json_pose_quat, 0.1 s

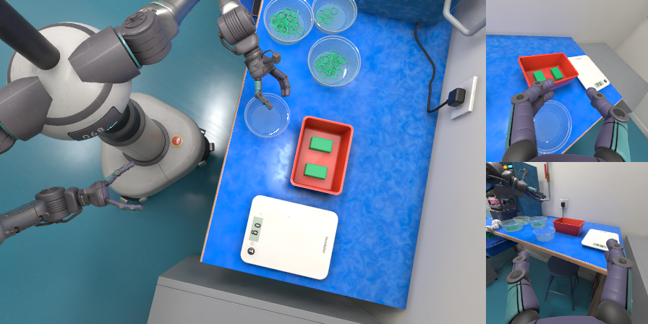R 260 -6 159, 33 94 -7, 94 -32 11, 83, tips 0 -50 96, 8 49 97, -8 49 97. L 266 359 198, 90 4 -43, 17 -95 27, 36, tips 0 28 96, 8 -20 97, -8 -20 97. Camera 444 152 1056, -11 8 -99, 53 85 1
{"right": {"position": [0.260, -0.006, 0.159], "rotation": [0.363, -0.570, -0.458, -0.577], "gripper": 0.083, "thumb": [0.000, -0.050, 0.096], "index": [0.008, 0.049, 0.097], "middle": [-0.008, 0.049, 0.097]}, "left": {"position": [0.266, 0.359, 0.198], "rotation": [0.069, 0.834, 0.147, 0.528], "gripper": 0.036, "thumb": [0.000, 0.028, 0.096], "index": [0.008, -0.020, 0.097], "middle": [-0.008, -0.020, 0.097]}}

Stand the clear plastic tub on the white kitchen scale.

{"right": {"position": [0.260, -0.006, 0.158]}, "left": {"position": [0.256, 0.375, 0.148], "rotation": [0.046, 0.858, 0.155, 0.488], "gripper": 0.026, "thumb": [0.000, 0.020, 0.096], "index": [0.008, -0.016, 0.097], "middle": [-0.008, -0.016, 0.097]}}
